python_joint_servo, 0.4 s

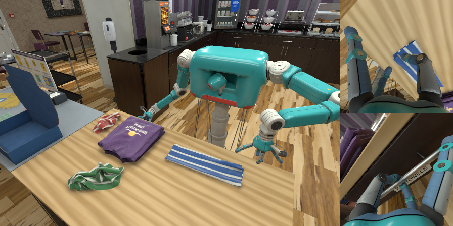R joints -21 14 38 57 -45 60 -128, 231 -573 721, 99 -3 -14, -14 0 -99, 0, tips 0 0 119, 97 0 107, 0 9 122, -91 0 113. L joints 61 67 -65 111 -97 84 68, 423 292 959, 0 0 -100, 98 19 0, 33, tips 0 23 123, 91 0 113, 0 -23 123, -96 0 108. Torso joints 508. Base. Camera 1112 249 1590, -71 -44 -55, -51 86 -2
right.servo_j([-0.366, 0.249, 0.662, 0.994, -0.793, 1.044, -2.234])
right.gripper.move(0.000)
right.move_thumb(0.000, 0.000, 0.119)
right.move_index(0.097, 0.000, 0.107)
right.move_middle(0.000, 0.009, 0.122)
right.move_ring(-0.091, 0.000, 0.113)
left.servo_j([1.069, 1.161, -1.133, 1.943, -1.695, 1.465, 1.186])
left.gripper.move(0.033)
left.move_thumb(0.000, 0.023, 0.123)
left.move_index(0.091, 0.000, 0.113)
left.move_middle(0.000, -0.023, 0.123)
left.move_ring(-0.096, 0.000, 0.108)
torso.move(0.508)
base.move(0.000, 0.000, 0.000)

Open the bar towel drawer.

right.servo_j([-0.393, 0.250, 0.669, 0.987, -0.783, 1.077, -2.231])
right.move_thumb(0.000, 0.014, 0.108)
right.move_index(0.092, 0.000, 0.112)
right.move_middle(0.000, -0.022, 0.097)
right.move_ring(-0.086, 0.000, 0.116)
left.servo_j([1.068, 1.164, -1.132, 1.948, -1.695, 1.464, 1.189])
left.gripper.move(0.032)
left.move_index(0.095, 0.000, 0.110)
base.move(0.000, 0.000, -0.001)
